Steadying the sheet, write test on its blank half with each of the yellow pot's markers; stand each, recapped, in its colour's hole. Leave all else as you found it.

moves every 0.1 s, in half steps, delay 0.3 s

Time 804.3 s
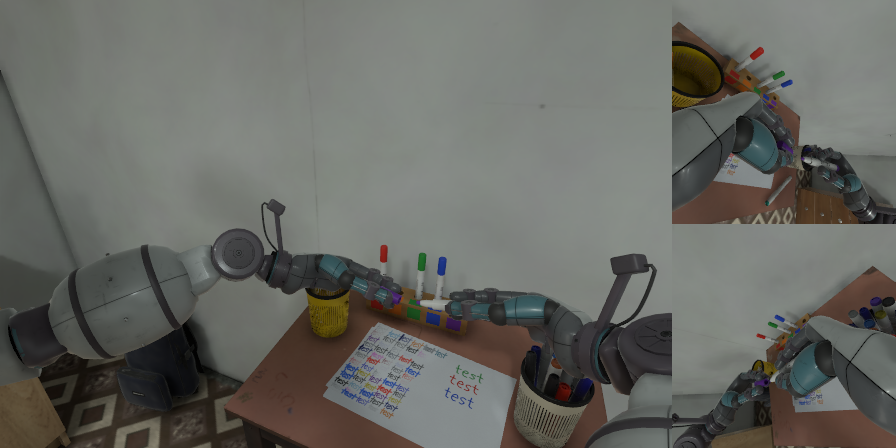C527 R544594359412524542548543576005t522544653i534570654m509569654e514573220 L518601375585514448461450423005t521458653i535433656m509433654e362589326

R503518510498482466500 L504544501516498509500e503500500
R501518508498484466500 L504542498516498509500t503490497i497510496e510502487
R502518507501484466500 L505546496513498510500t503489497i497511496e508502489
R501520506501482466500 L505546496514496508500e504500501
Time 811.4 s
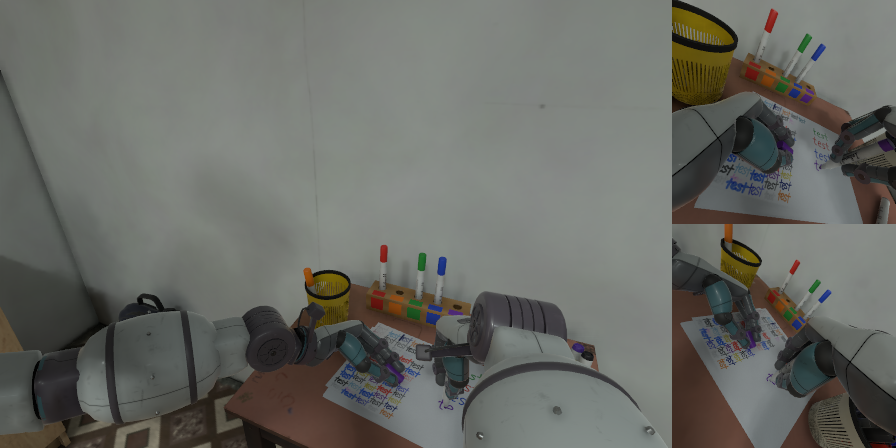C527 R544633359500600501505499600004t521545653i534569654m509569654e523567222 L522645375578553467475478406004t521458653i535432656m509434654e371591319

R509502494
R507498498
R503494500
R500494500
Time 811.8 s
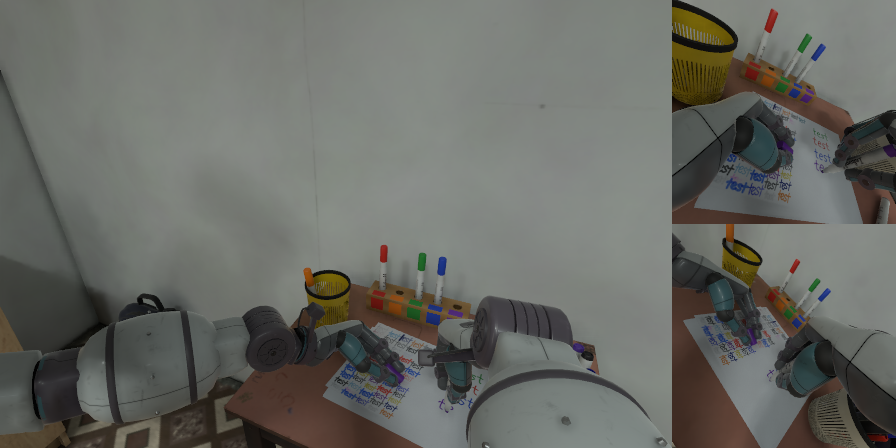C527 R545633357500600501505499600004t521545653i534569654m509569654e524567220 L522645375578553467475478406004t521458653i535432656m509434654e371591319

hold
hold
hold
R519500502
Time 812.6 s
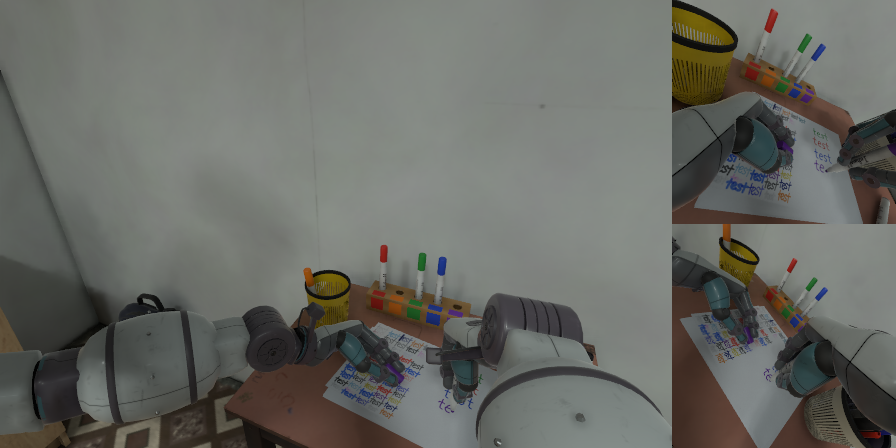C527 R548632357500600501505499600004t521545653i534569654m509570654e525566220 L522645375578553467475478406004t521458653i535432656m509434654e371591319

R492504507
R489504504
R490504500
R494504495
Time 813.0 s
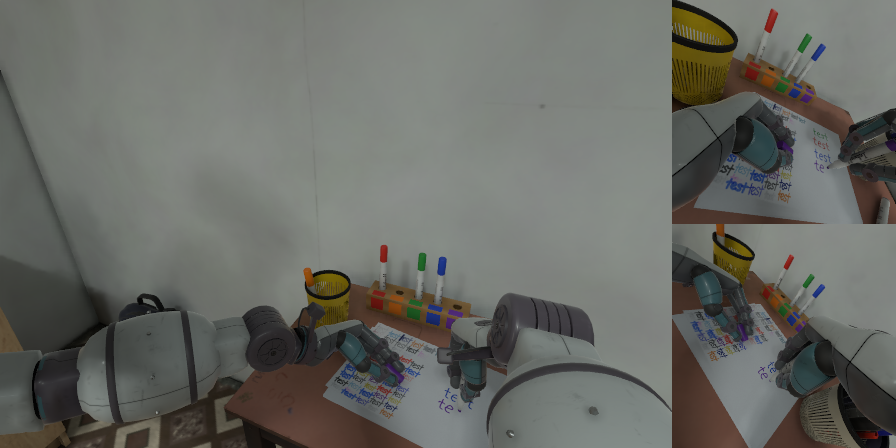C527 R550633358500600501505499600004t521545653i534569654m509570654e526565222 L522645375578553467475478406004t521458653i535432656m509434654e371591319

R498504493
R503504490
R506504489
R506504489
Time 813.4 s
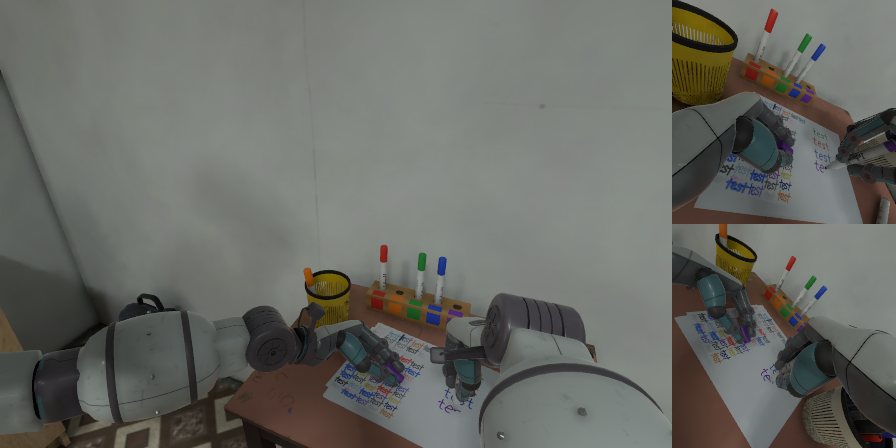C527 R548633358500600501505499600004t521545653i534569654m509570654e525566222 L522645375578553467475478406004t521458653i535432656m509434654e371591319

R500504490
R495504494
R490504497
R489504504
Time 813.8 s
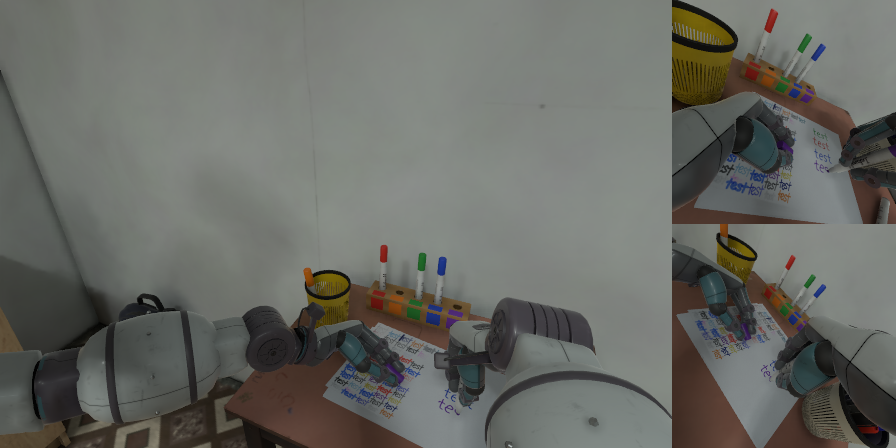C527 R549633356500600501505499600004t521545653i534569654m509570654e525566220 L522645375578553467475478406004t521458653i535432656m509434654e371591319

R491502508
R495498506
R503494502
R527494508
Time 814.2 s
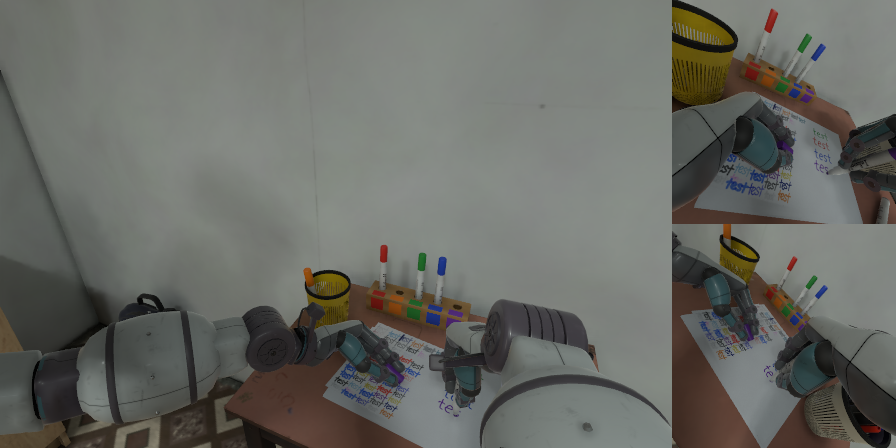C527 R547633356500600501505499600004t521545653i534569654m509570654e525566219 L522645375578553467475478406004t521458653i535432656m509434654e371591319

R545496514t502514495
R536504512500500503500
R512512504
R496508492
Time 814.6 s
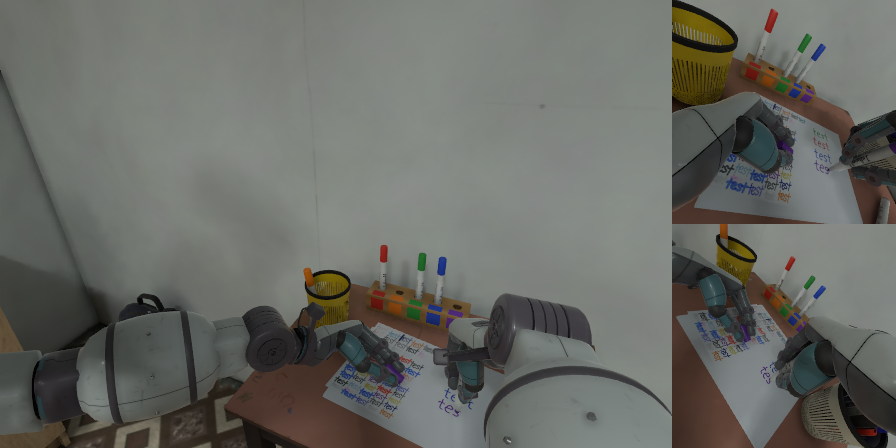C527 R551632357500600501505499600004t521545653i534569654m509570654e525566220 L522645375578553467475478406004t521458653i535432656m509434654e371591319

R489502482
R489504479
R488504483
R493504487
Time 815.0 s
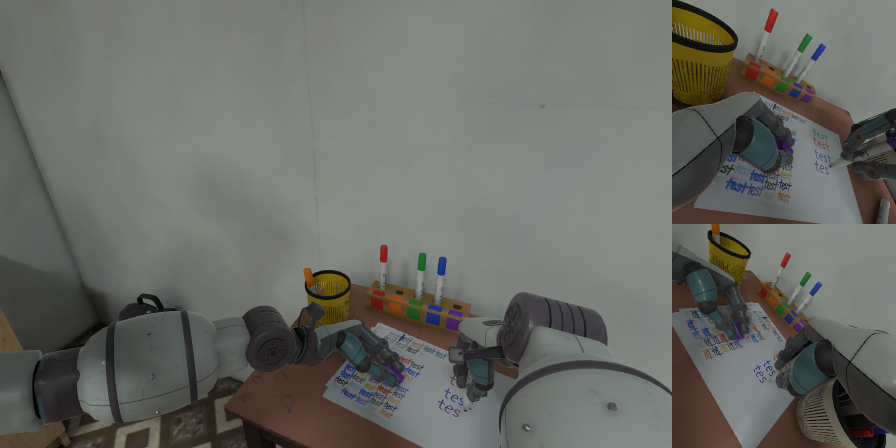C527 R553633357499600501505499600004t521545652i534569654m509570654e527565223 L522645375578553467475478406004t521458654i535432656m509434654e371591319

R497504490
R503504492
R506502495
R504498498
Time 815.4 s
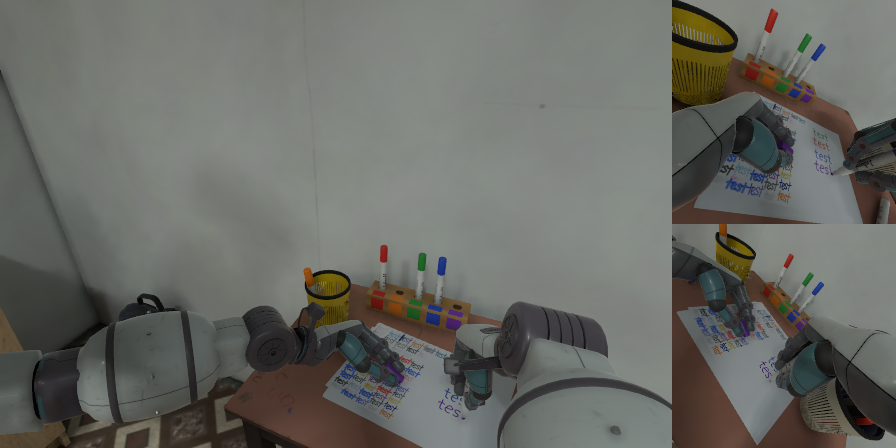C527 R551633354499600502505499600004t521545652i534569654m509570654e526565218 L522645375578553467475478406004t521458654i535432656m509434654e371591319

R502494501
R498494516
R498496529
R497504523
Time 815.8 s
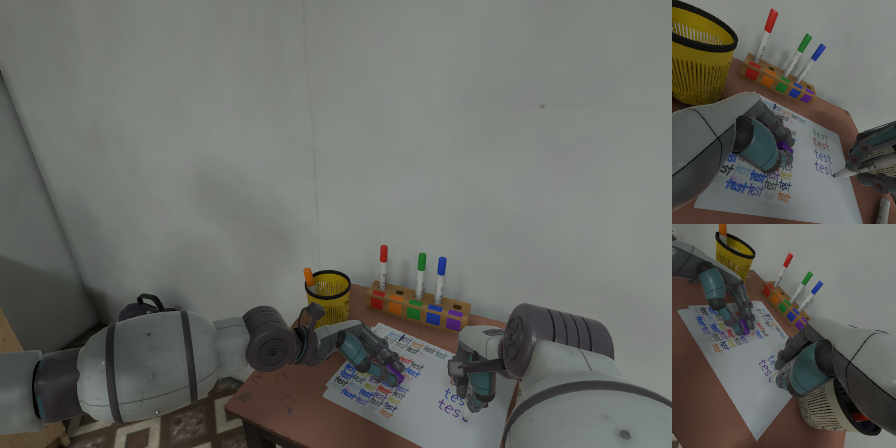C527 R552633353499600501505499600004t521545652i534569654m509570654e526564218 L522645375578553467475478406004t521458654i535432656m509434654e371591319

R501510508
R509510494
R516502489
R512498491
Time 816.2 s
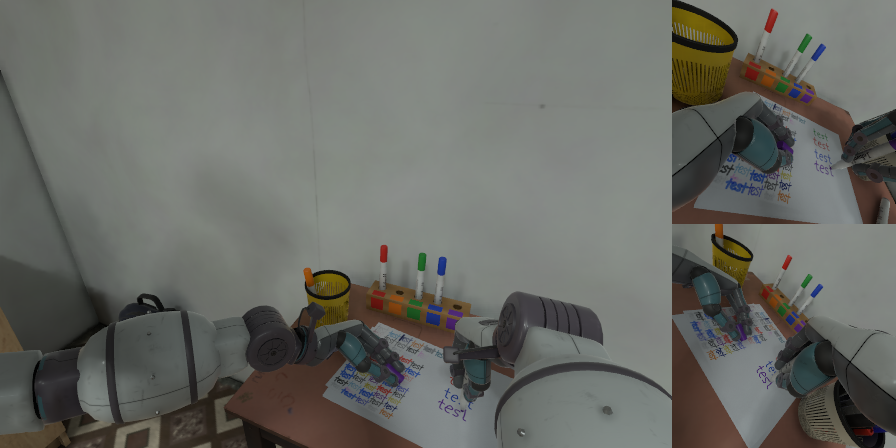C527 R551633357499600501505499600004t521545652i534569654m509570654e526565221 L522645375578553467475478406004t521458654i535433656m509434654e371591319

R504494498
R500494500t503513496
hold
hold
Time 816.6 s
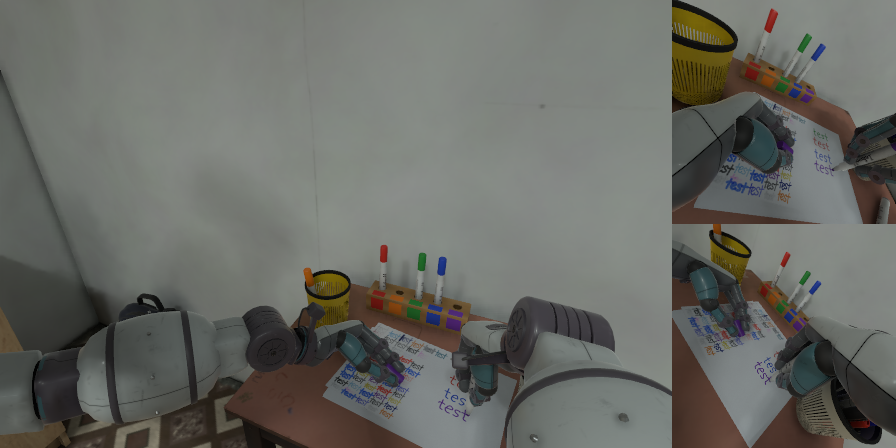C527 R553633356499600501505499600004t521545652i534569654m509570654e527564221 L522645375578553467475478406004t521458654i535432656m509434654e371591319

hold
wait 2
R500496500 L500502500t502484495i497511496m499506497
R502492501 L500500500t502482494i497512496m499507497
R502484501500502503500 L500496500t502481494
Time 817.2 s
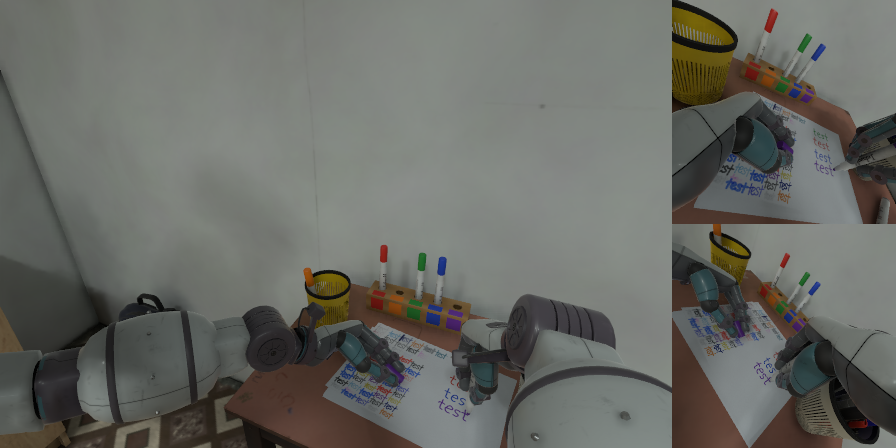C527 R553632356499600501505499600004t522545652i534570654m509570654e527564220 L522645375578553467475478406004t521458654i535432656m509434654e371591319

R502476501500504510500 L500492500
R503468502501510518500 L500488500t502487497i497510497m500505498
R504466505501514526500 L500486500498500499500
R504466505500516530500 L498482499497500498500t502487496
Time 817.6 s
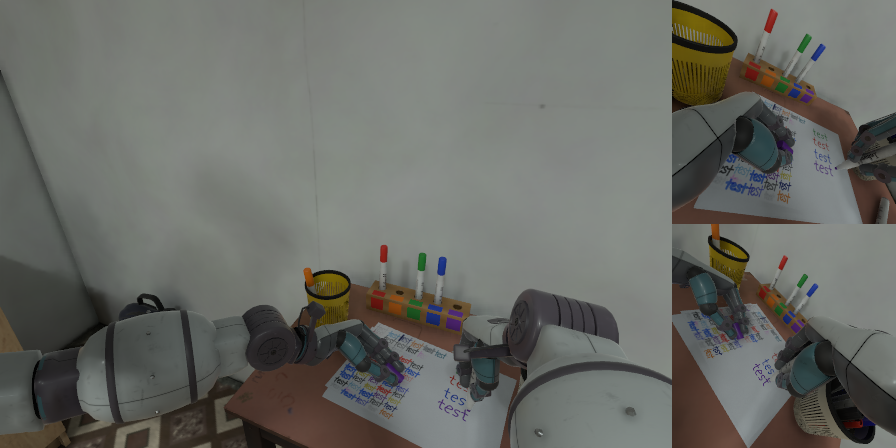C527 R554630356497600501506499600004t522545652i534570654m509570654e528564220 L522644375578553467475478406003t521457653i535433656m509434654e371591319

R506466505500516533500 L497476500494500495500
R505466504500518533500 L497468500489502494500
R504468505499518534500 L494462501489502494500
R502470504499518534500 L494458501488500493500t502485496i497510496e479494524
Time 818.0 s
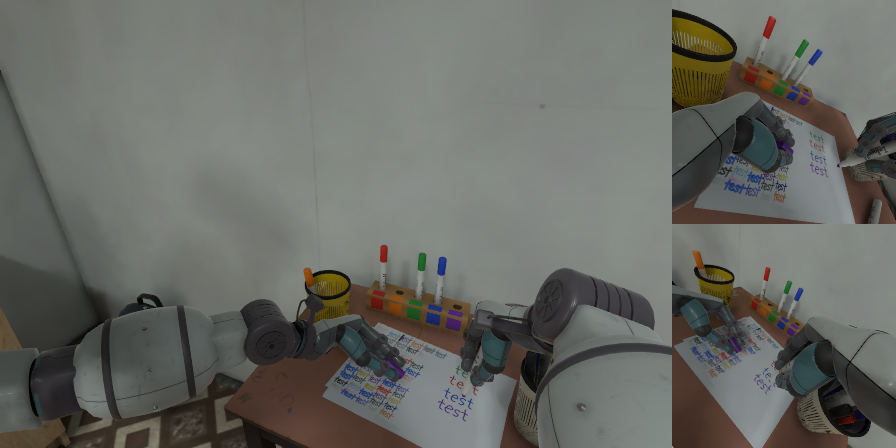C527 R554622357479598503516501599004t522545652i534570654m509570654e529563221 L522640375579551466475477406004t521458654i535433656m509434655e370591319

R502472501500518533500 L494462501488500493500t502486496e480494523
R502472501501518531500 L496460502489502492500
R500474500500516533500 L494462501488502493500
R500474500500518533500 L494460501488500493500i497509497
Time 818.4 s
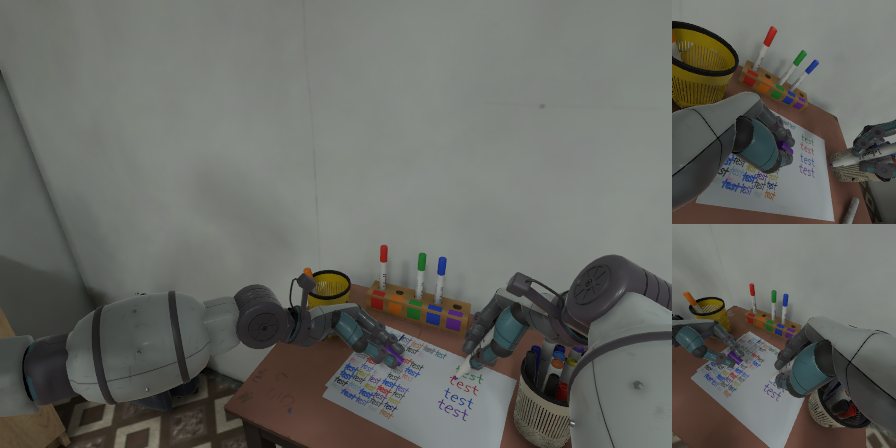C527 R553615358456589507528507596004t522545652i534570654m509570654e530562224 L521632375581545462474470408004t521458654i535433656m509434655e366590322

R500474500500518533500 L494460501488500493500
R498476499500518533500 L494462501488502493500
R496478499500518533500 L496460502486502492500
R494478498500518533500 L496460502487500490500
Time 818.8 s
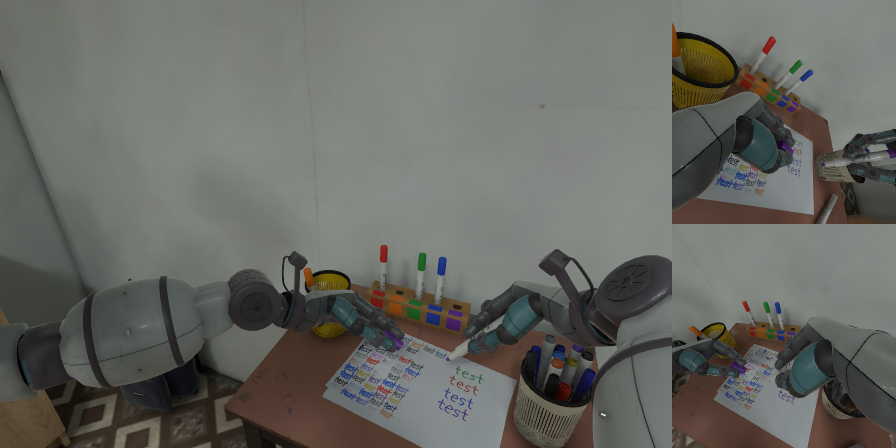C527 R553608358437576514538514591004t522545652i534570654m509570654e529563224 L520623375583537459472464411004t521458653i535433656m509434655e363589326

R491480498502516534500 L494462501489500492500
R491478498502516534500 L494460498488502493500
R490480497500518533500 L496460499488502493500
R490480497500518533500 L496460502488500493500
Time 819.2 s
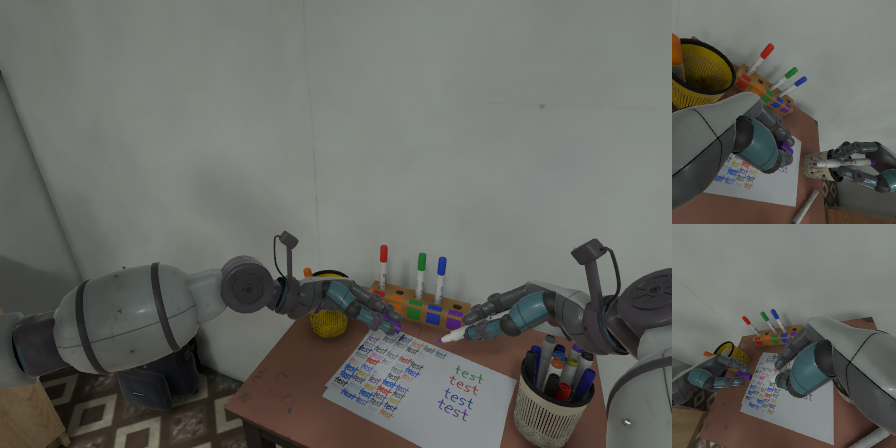C527 R551602358423559523545525586004t522545652i534570654m509570654e527565223 L519614375585528455469457415004t521458653i535433656m509434655e361588328

R488480496500518533500 L494462501488500493500
R485480496500518533500 L494460501489500492500e488494516
R484480498500518533500 L496460499489502492500e488494516
R481482498500516533500 L496460502486502492500e493496512
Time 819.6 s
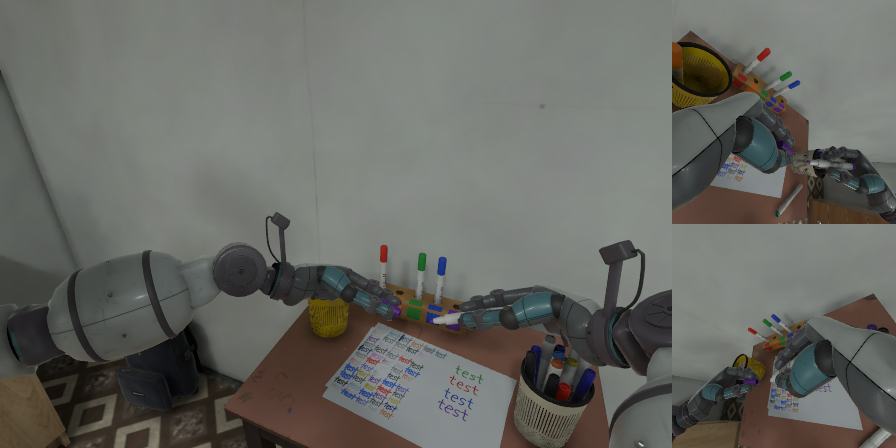C527 R549597358414539534548536580004t522545652i534570654m509570654e523567222 L518605375586519453467452419004t521458653i535433656m509434655e359588330

R480482497500516533500 L497460500486500492500e494498508
R481482495501516531500 L496462499488500493500e494498508
R482482497503516530500 L496466499490500493500
R487488497500512523500 L497472500492502494500
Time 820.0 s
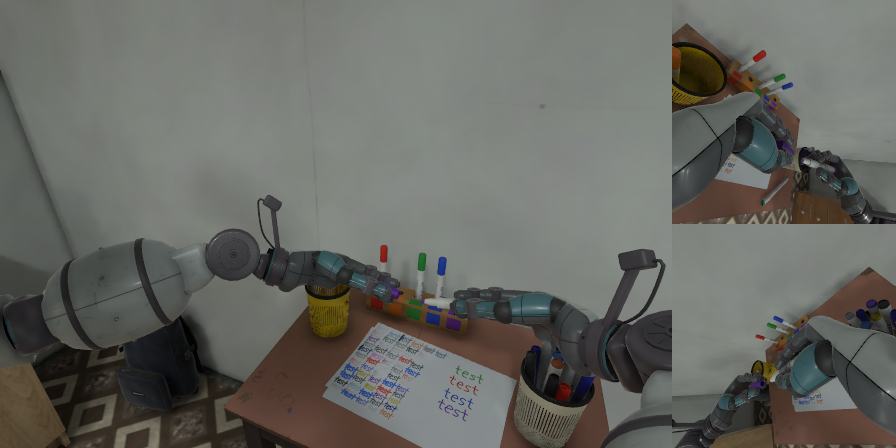C527 R545592358413518545548548574004t522545652i534570654m509570654e518571218 L517596375587510451463446424004t521458653i535433656m509434655e357587332

R488492499501508516500 L497484500
L499492502497500498500
hold
hold
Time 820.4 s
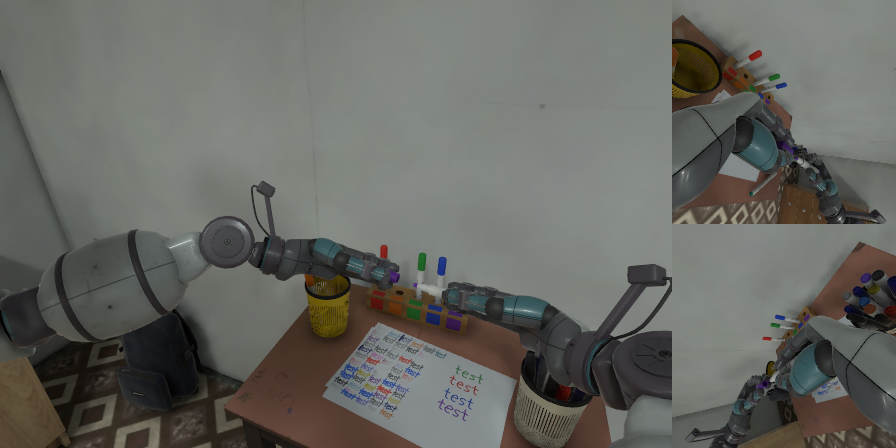C527 R542587358416502554545557569004t522545652i534570654m509570654e512574214 L516589375587503450461443428004t521458653i535433656m509434655e356587334

R500500500
R499500502
R487500510
R475500516500500503500
R474500518
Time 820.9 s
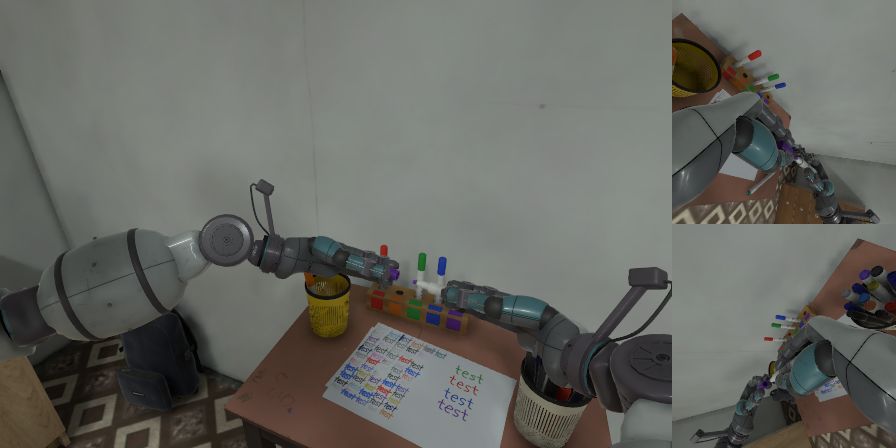C527 R541587358416500555545557569004t522545652i534570654m509570654e511574214 L516588375587502451460443428004t521458653i535433656m509434655e355587334

R479500514
R482500511
R483500509
R486500509
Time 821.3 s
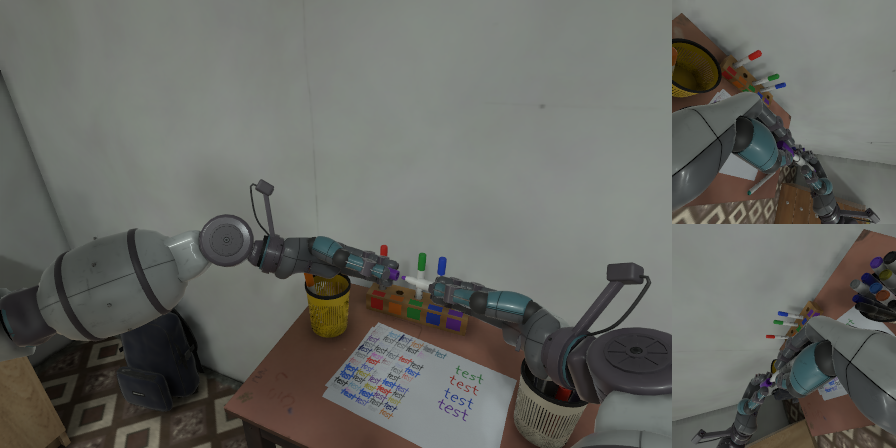C527 R537587361416499555544558569004t522545652i534570654m509570654e509576215 L516588375587502451460443428004t521458653i535433656m509434655e355587334

R488500509
R492500507
R496500502t501513496i498491497m499495498
hold
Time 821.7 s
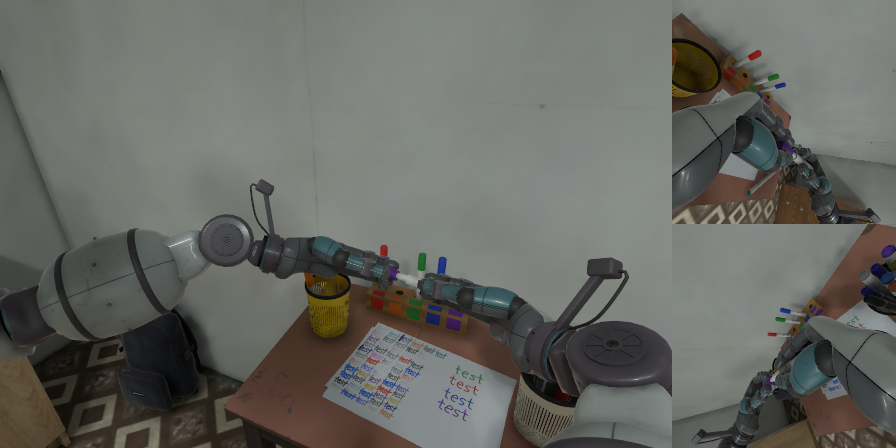C527 R534587363416499555544558569004t522545652i534570654m509570654e508576216 L516588375587502451460443428004t521458653i535433656m509434655e355587334

hold
R495500504
R488500509t502514495i498490496m500494498
R486500509
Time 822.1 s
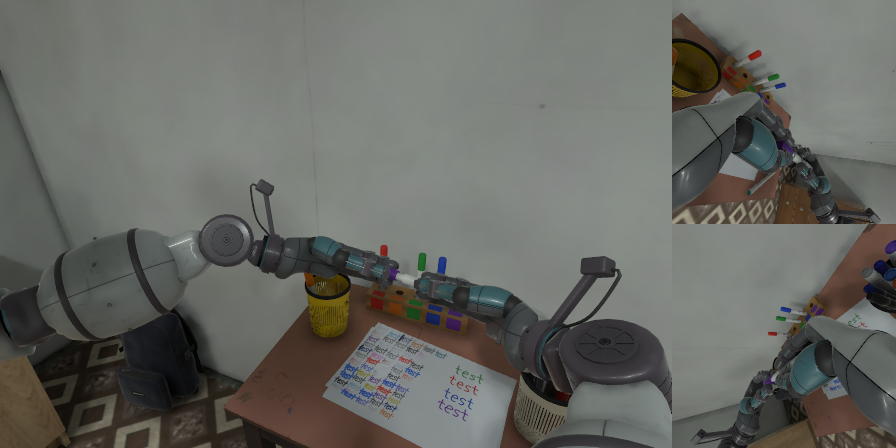C527 R533587364416499555544558569004t521545652i534569654m509570654e507577216 L516588375587502451460443428004t521458653i535433656m509434655e355587334

R487500507 Lm499506497
R490500507
R490500507
R487500507 Lt502483495i497511496m500506497
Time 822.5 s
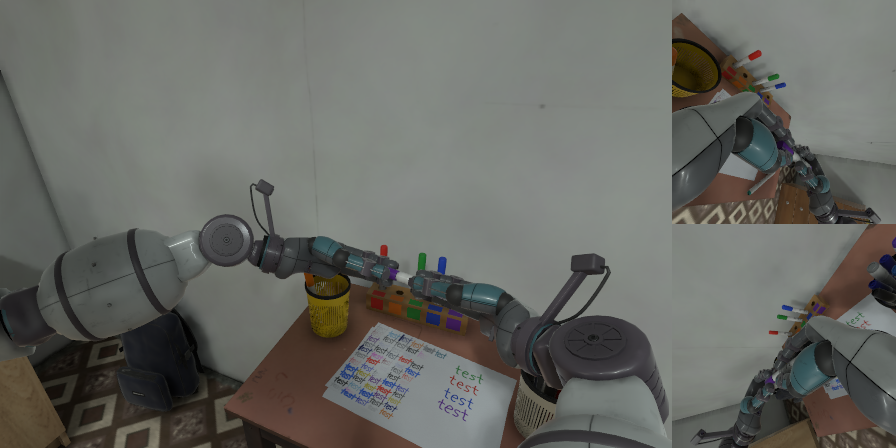C527 R531587365416499555544557569004t521545652i534569654m509569654e507577217 L516588375587502451460443428004t521458654i535433656m509434655e355587334

R486502509500500500500 Lt502482494m500507496
Lt502480493i497513495
hold
Lm499508496
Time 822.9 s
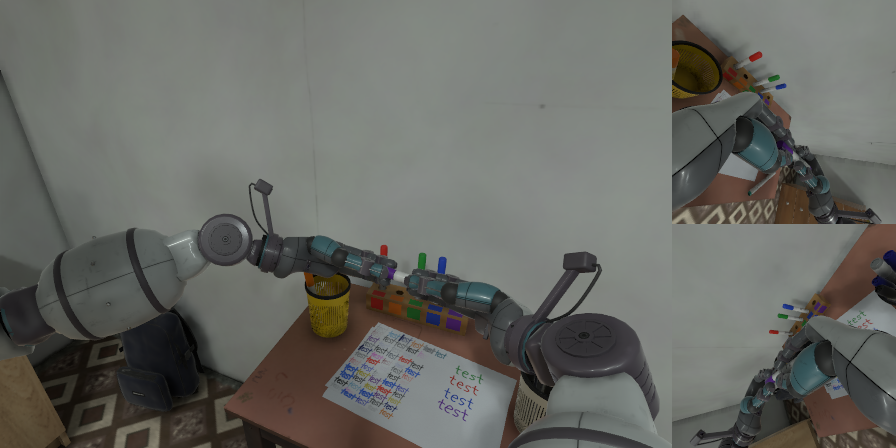C527 R529587366417499555545557569003t521545652i534569654m509569654e506577217 L516588376587502451460443428003t521458653i535433656m508435654e355586334

Li496512496
hold
R498498499 Lt502482495i496511496m500507497
R505498494t503513496i498492497m500496498
R512500491 Lt502483495
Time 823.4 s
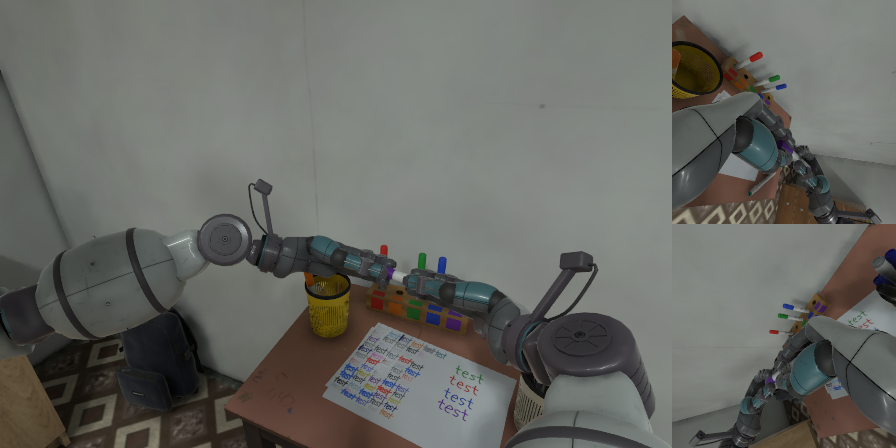C527 R529587366417499555545557568003t521545652i534568654m509569654e506578217 L516588376587502451460443428002t520457653i536434656m508434654e355586334

R514500491t502512496
R512500494i498492497 Lt502488497i497509497m500505498
R508500496 Lt502487496
Lt502485495i497510496m500506497
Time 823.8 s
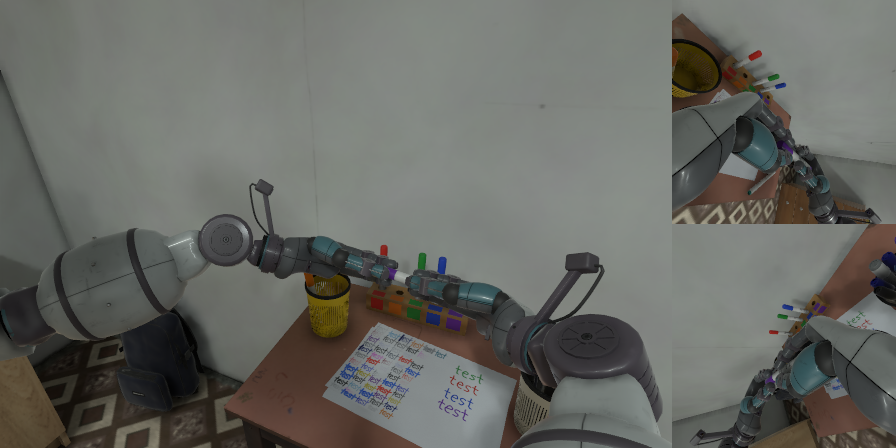C527 R530587365417499555545557569004t522545652i534569654m509569654e506577217 L516588375587502451460443428003t520457653i535433656m509434654e355587334

Lt502483495i497511496
Rt502509498i498494498m500497499 Lm499507496
R500500500t501503499i499498499m500499499 Lt502484495
R495500504t500499500i500501500m500501500
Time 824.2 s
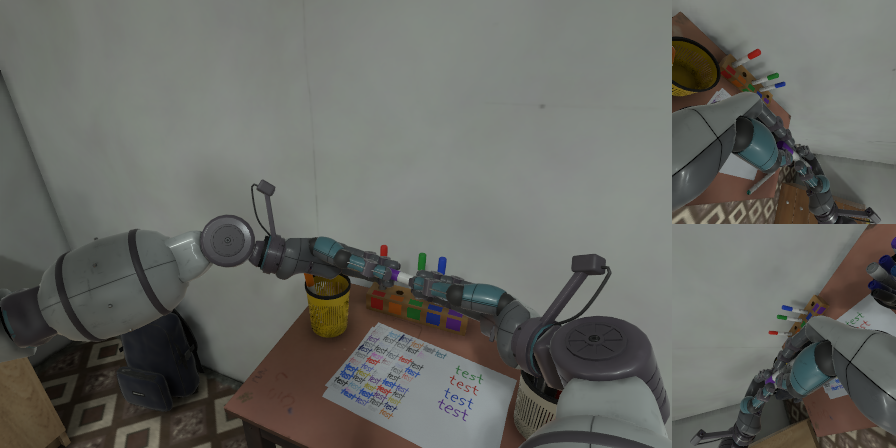C527 R531587365416499555544557569004t521545652i534569654m509569654e507577217 L517588375587502450460443428004t521457654i535433656m509434655e356587334

hold
Rt500499500i500501500m500501500 Lt501489497i497509497m500504498
Rt500499500m500501500
R503502500t500497500i500503500m500504500
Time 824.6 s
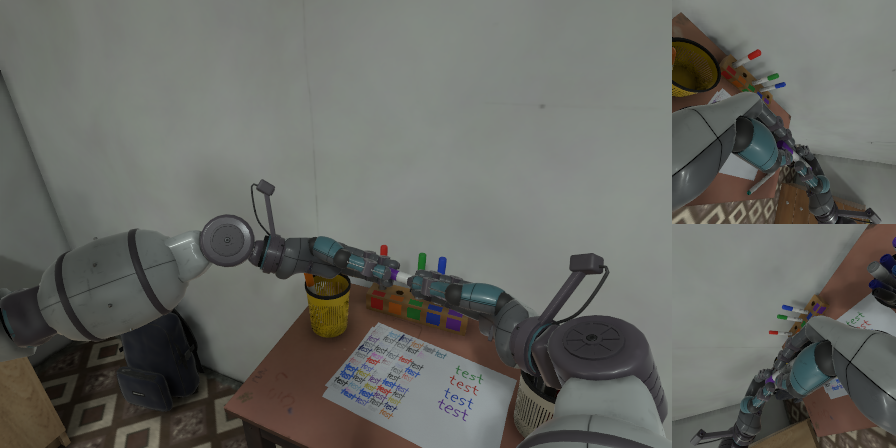C527 R531587365416499555545557569006t522544653i534570654m509570654e507577217 L517588375587502451460443428003t521457653i535433656m509434654e356587334

R516500489t500493500i500509500m500510500 L496500502
R535500477t500490500i500513499m500515500 L491500506
R556500462t500488500i499513500m500513500 L483500512
R574500453t500490500i499509500 L478500516
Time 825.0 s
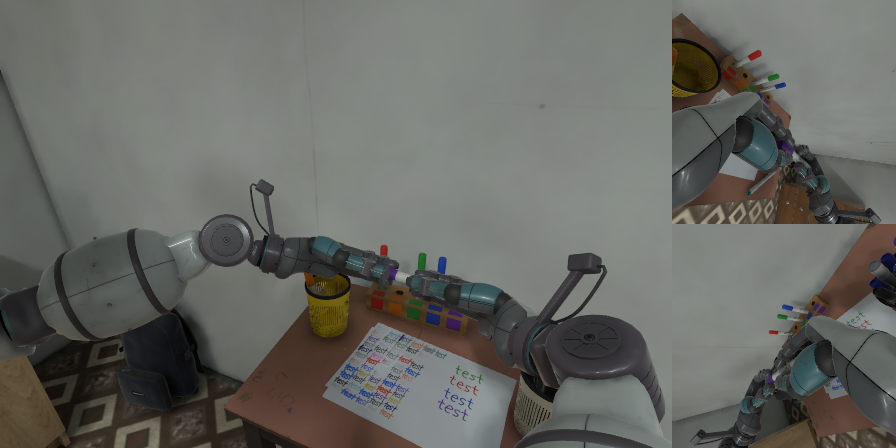C527 R531587365417499555545557569010t521542653i534572654m509572654e507577217 L516588375587502451460443428004t521457654i535433656m509434654e355587334

R582502449t500495501 L477498517503500502500
R580504451500498500500 L480498520505500504500
R565504461 L492494524511502508500
R548502474500498497500 L505492526519502515500
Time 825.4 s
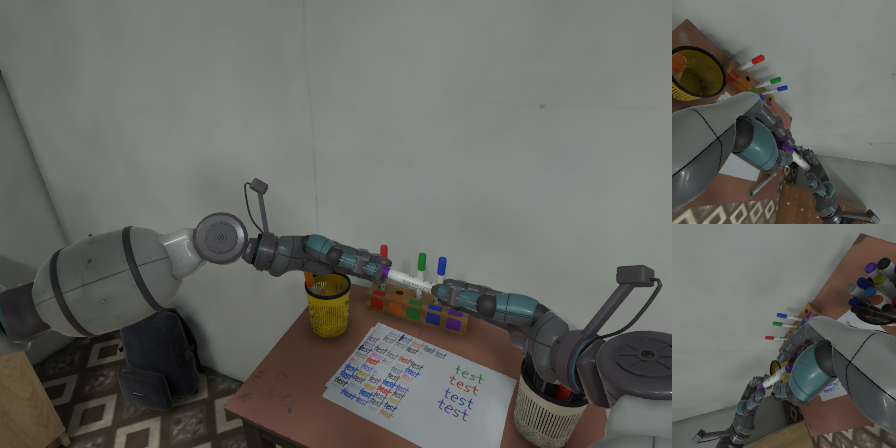C527 R542587358417499555545557569036t521530653i534586654m509587654e510575214 L513588377587502451460443428004t521457654i535433656m509434654e352586335

R525502487 L515488529524502518500t502488497
L521488529527502521500
L524488528530504520500t502487496m500505498
L525488527530504520500
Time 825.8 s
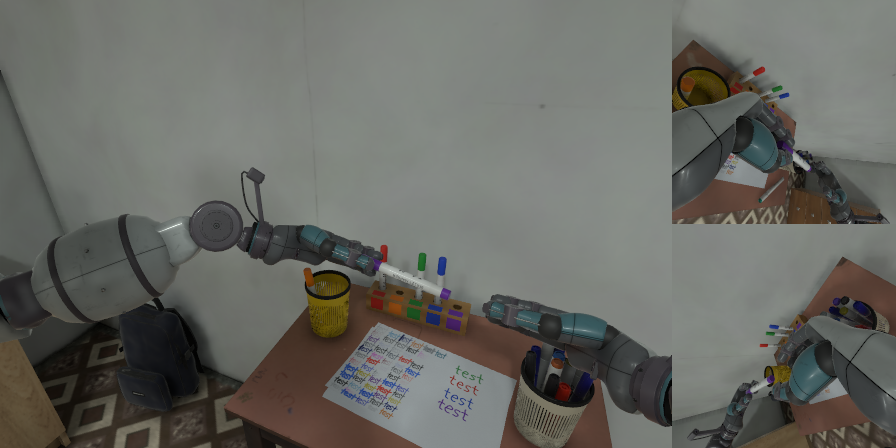C527 R556588350416500554544557569040t521528654i533588654m509588654e516571213 L511587382586511451463447424004t521457654i535433656m509434654e352584339

L527488523529502522500t501488497m500504498
L530490520530502523500t502487496i497510496m499505497
L532490517531502521500t502486496m499506497
L533492515530502520500t502484495i497511496
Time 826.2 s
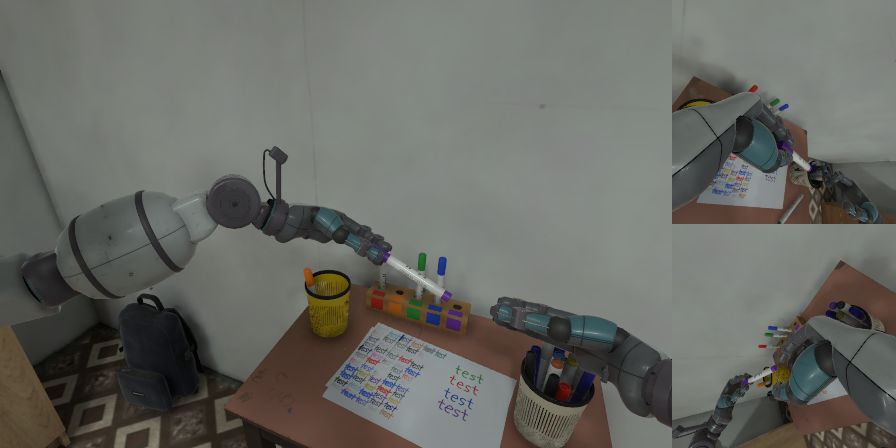C527 R557588349416500554544557569039t521528654i533588654m509588654e516571213 L515586388582534453468458415004t521457654i535433656m509434654e359582347

L532494514529502522500
L533496513529502522500t502486496i497510497e550482530
L536498509529502522500t502485495i496511496e549482528
L538502506530502520500e554484521
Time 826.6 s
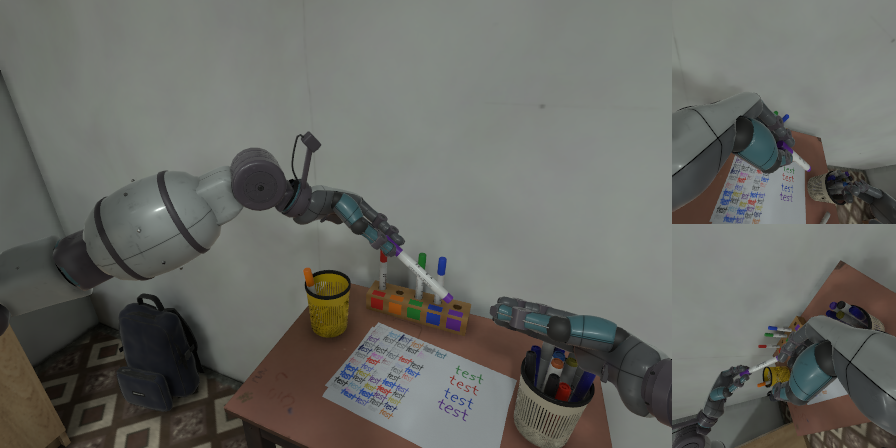C527 R557588349416500554544557569039t521528654i533588654m509588654e516571213 L522585393574556462472473408003t520457654i535433656m508434654e369580353

L539504505530502520500e555486517
L540504503529502522500t503486496i497510496e556484515
L540506503529502522500t503487497m500505498e557482514
L540510503531502521500t503486496e556482510
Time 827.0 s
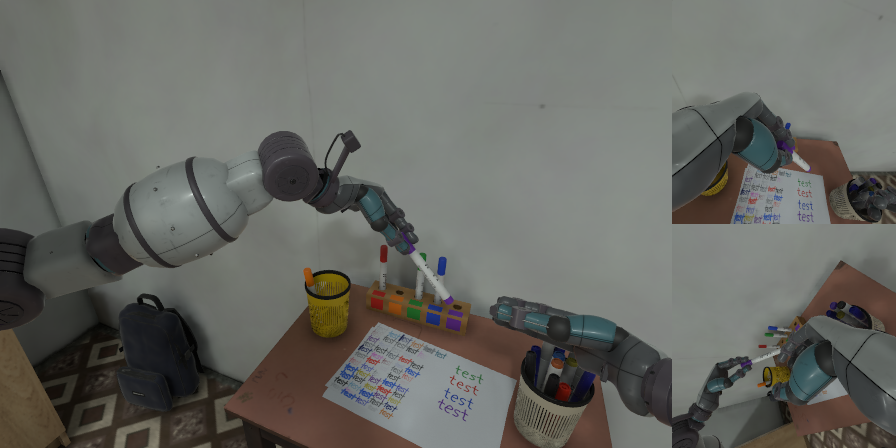C527 R557588349416500554544557569039t521528654i533588654m509588654e516571213 L529586396563573474474489404003t520457653i535433656m508434654e379576359

R500502500 L541514499531502521500t502487496e555484507
L542516497530502520500t502485496
L542520497529502522500t502487497
L544522498529502522500t502486496
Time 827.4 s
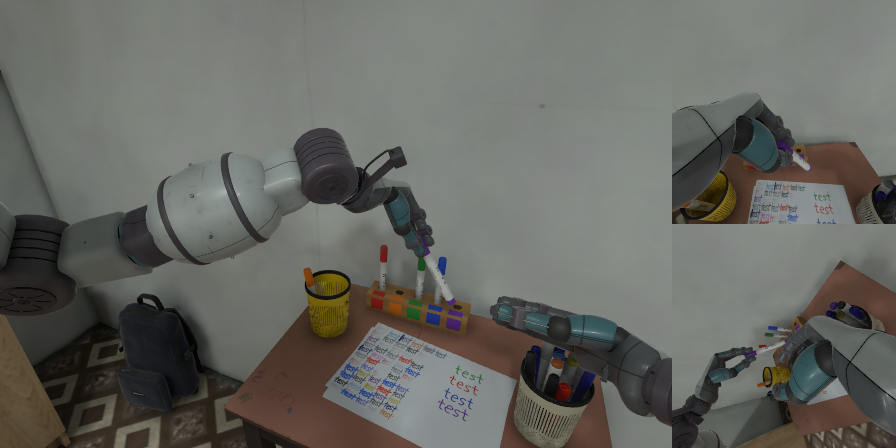C527 R557588349416500554544557569039t521528654i533588654m509588654e516571213 L537588397549586490472505404003t520458654i535433656m508434654e391573362

L546524500530502520500t503484495i497511496m500506497
L546530505530504520500
L547534511528504519500e561472499
L546534515527502518500e561472496
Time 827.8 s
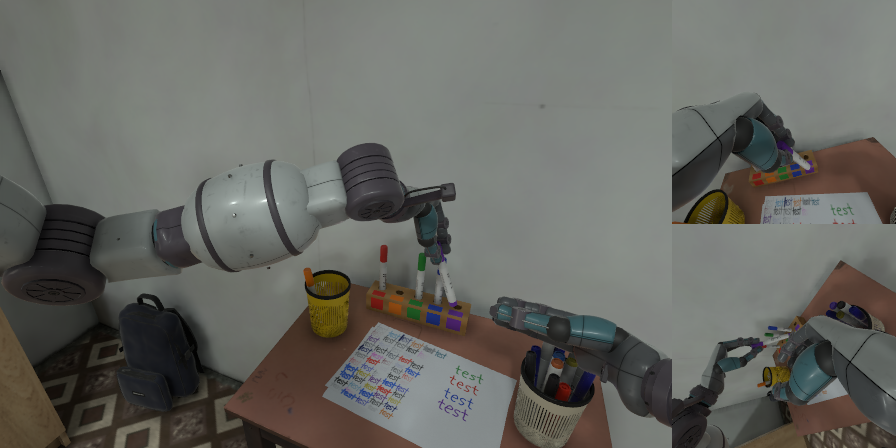C527 R557588349416500554544557569039t521528654i533588654m509588654e516571213 L545593398535593509468521407003t520457654i535433656m509434654e404569362

L536528515520500513500e550478493
L524524508511502508500
L512510504505502504500
hold
